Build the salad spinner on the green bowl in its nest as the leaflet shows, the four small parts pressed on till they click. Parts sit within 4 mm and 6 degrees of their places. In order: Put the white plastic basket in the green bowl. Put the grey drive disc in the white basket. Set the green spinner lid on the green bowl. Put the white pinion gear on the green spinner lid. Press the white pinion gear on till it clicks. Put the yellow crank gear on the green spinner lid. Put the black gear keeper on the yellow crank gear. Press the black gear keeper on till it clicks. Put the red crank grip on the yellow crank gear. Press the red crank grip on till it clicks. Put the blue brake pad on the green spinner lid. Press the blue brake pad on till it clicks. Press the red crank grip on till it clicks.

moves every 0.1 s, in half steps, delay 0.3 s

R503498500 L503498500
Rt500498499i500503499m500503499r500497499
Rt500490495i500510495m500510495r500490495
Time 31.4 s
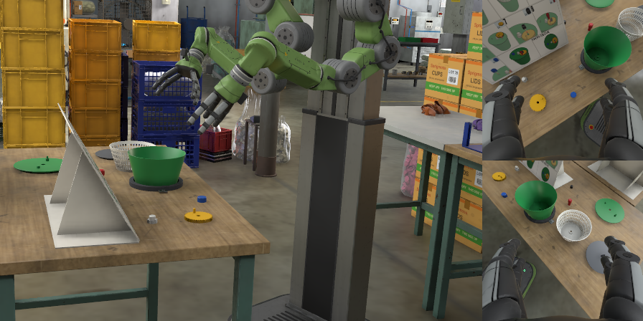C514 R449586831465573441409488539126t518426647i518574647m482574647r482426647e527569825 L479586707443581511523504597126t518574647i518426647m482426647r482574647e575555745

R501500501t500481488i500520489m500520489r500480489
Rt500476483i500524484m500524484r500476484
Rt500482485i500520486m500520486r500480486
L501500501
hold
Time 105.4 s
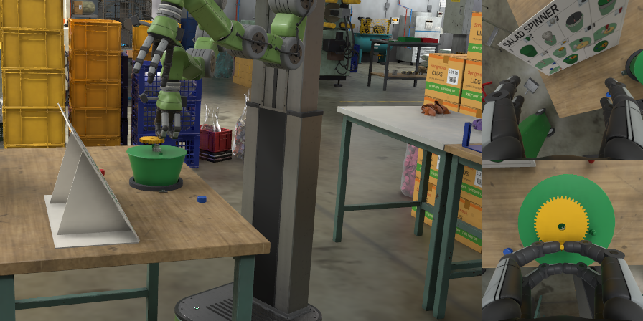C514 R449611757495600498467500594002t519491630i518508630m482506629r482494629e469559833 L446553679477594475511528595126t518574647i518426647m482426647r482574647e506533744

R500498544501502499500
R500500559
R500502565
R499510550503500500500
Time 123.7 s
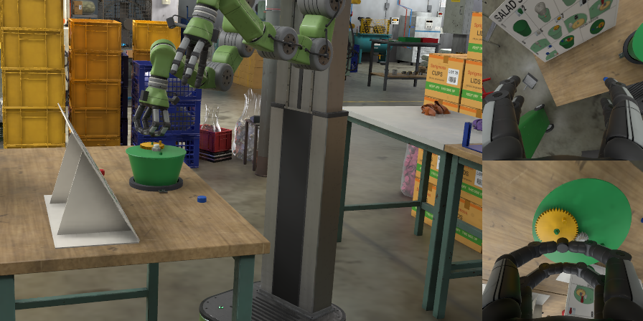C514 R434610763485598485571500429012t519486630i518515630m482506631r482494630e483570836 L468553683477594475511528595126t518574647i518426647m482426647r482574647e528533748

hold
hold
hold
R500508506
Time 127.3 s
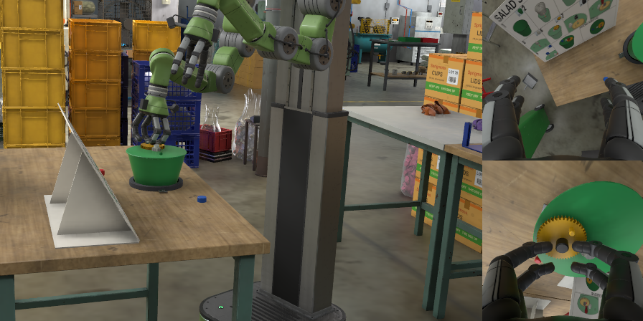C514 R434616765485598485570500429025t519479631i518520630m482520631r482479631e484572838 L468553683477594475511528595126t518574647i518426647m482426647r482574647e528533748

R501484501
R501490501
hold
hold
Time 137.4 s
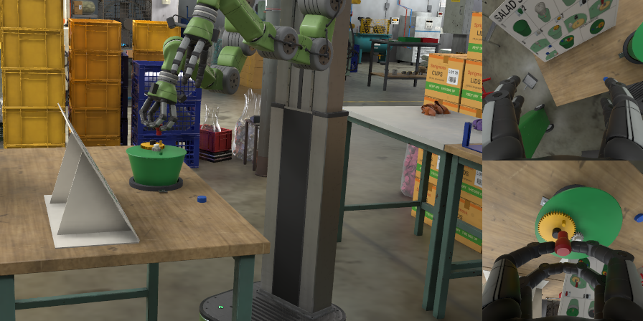C514 R438605766477594475573499431017t518485631i518517631m482506631r482494631e488573845 L468553683477594475511528595126t518574647i518426647m482426647r482574647e528533748

R501500501
R507508505500498500500
R513516505
R510514505
R506510503499500501500
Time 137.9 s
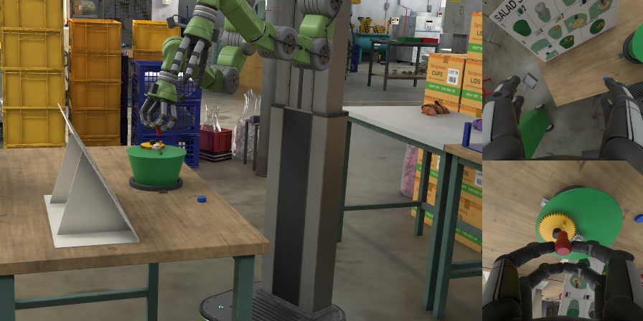C514 R438605766477594475573500432017t518485631i518518631m482506631r482494631e489574845 L468553683477594475511528595126t518574647i518426647m482426647r482574647e528533748

R501510501
R501510501
R500510503
R500512503
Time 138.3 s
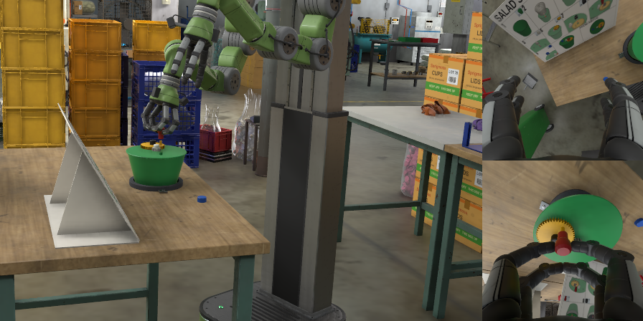C514 R440609767477594475573500432017t518485631i518518631m482506631r482494630e490575846 L468553683477594475511528595126t518574647i518426647m482426647r482574647e528533748

R501510501
R501506501
hold
hold
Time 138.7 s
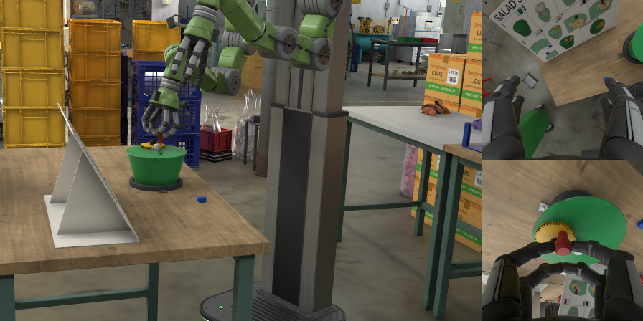C514 R439611767477594475573500432017t518485631i518518631m482506631r482494630e490575847 L468553683477594475511528595126t518574647i518426647m482426647r482574647e528533748

hold
Rt500502499i500497499m500497499r500503499
Rt500500501i500499500m500499500r500501500
Rt500499500i500501500m500501500r500499500
Rt500498500i500502500m500502500r500498500
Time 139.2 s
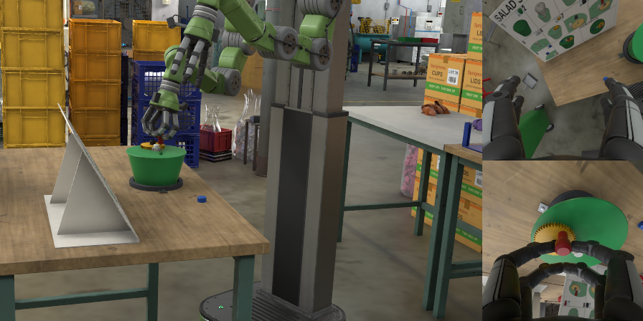C514 R439612766477594475573500432017t518485631i518518631m482506631r482494631e490575847 L468553683477594475511528595126t518574647i518426647m482426647r482574647e528533748

Rt500498499m500502499r500498499
Rt500497499i500503499m500503499r500497499
Rt500493499i500507499m500512499r500488499
Rt500494500m500514500r500486500
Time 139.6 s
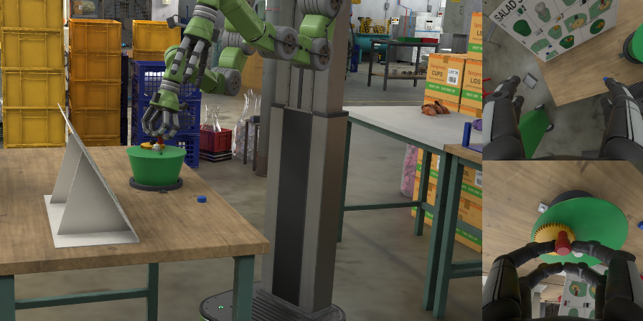C514 R439612766477594475573500432021t518482631i518520632m482508631r482492631e490575847 L468553683477594475511528595126t518574647i518426647m482426647r482574647e528533748

Rt500497500i500503500
Ri500499500
Rt500501500i500497500
hold
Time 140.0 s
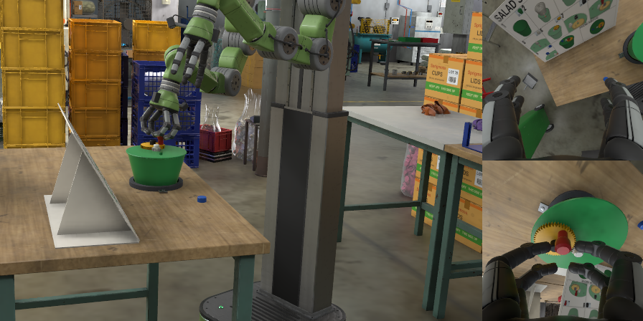C514 R439612766477594475573500432033t518476631i518526631m482520631r482480630e490575847 L468553683477594475511528595126t518574647i518426647m482426647r482574647e528533748

R501494501
R503482500
R504476502
R504476502
R501480501
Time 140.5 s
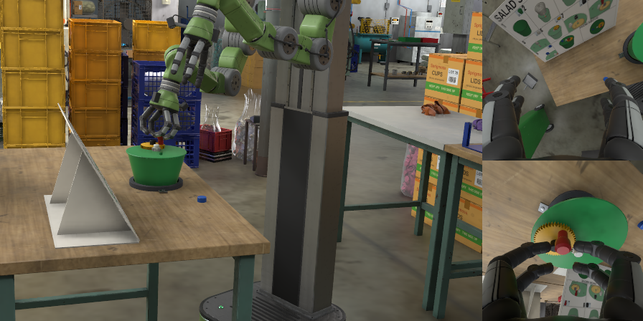C514 R439611766477594475573500432030t518477631i518523631m482522631r482478631e490575847 L468553683477594475511528595126t518574647i518426647m482426647r482574647e528533748

hold
hold
hold
Rt500505500i500495500m500495500r500505500
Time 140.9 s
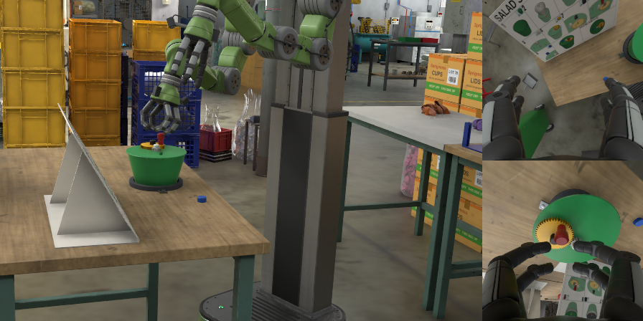C514 R440606766477594475573500432030t518477631i518523631m482523631r482478631e489574846 L468553683477594475511528595126t518574647i518426647m482426647r482574647e528533748

hold
Rt500505500i500495500m500495500r500505500
Rt500503500i500495500m500495500r500505500
Rt500502500i500495500m500495500r500505500
Rt500503500i500495500m500495500r500505500
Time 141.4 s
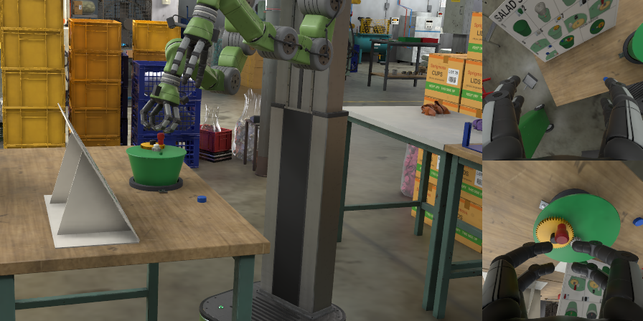C514 R440607766477594475573500432022t518481631i518519631m482519631r482482631e489574846 L468553683477594475511528595126t518574647i518426647m482426647r482574647e528533748

Rt500503500i500495500m500495500r500505500
Rt500504500i500495500m500495500r500505500
Rt500504500i500495500m500495500r500505500
Rt500504500i500495500m500495500r500505500
